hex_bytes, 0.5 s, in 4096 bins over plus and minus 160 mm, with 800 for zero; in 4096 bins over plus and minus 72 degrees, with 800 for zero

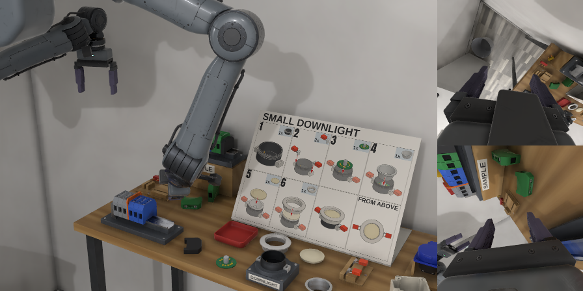R -119 608 1316, -19 54 82, 6 84 -54, 70. L -367 439 1623, 0 100 0, 98 0 -20, 94. Base. Camera 707, 0 36 93, 100 0 0

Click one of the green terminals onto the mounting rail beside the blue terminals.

94680C9756B5983D07416800800800800800800000800800800
